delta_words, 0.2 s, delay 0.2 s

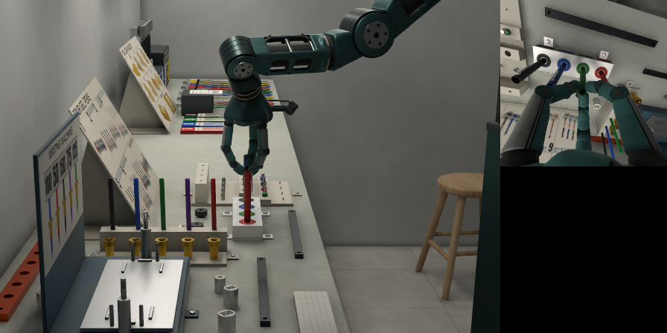R -1 429 1642, -1 100 0, -28 0 -96, 10, tips 0 -15 153, 10 6 152, -11 7 153. Base. Camera 564, 0 25 97, 100 -1 0

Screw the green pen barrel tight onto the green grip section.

R up 1 away 1 ccw 19 open 7t500496500i503502500m497501499 B500500500
